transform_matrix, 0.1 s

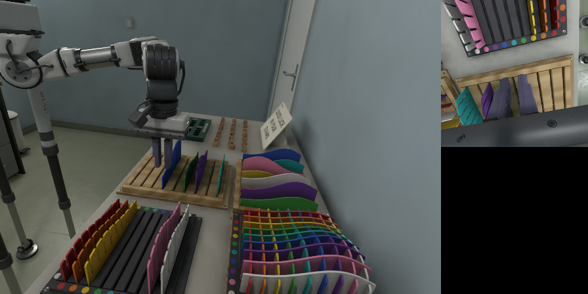R 731 -218 108, 1 0 -100, -100 2 -1, 12. Base. Camera 885 -706 397, -4 90 -43, 99 9 10
matrix: -0.015 -1.000 0.008 0.731 -1.000 0.015 -0.001 -0.218 0.001 -0.008 -1.000 0.108; gripper: 0.012
base: 0.000 0.000 0.000

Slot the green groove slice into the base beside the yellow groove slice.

matrix: -0.015 -1.000 0.007 0.752 -1.000 0.015 0.002 -0.159 -0.002 -0.007 -1.000 0.108
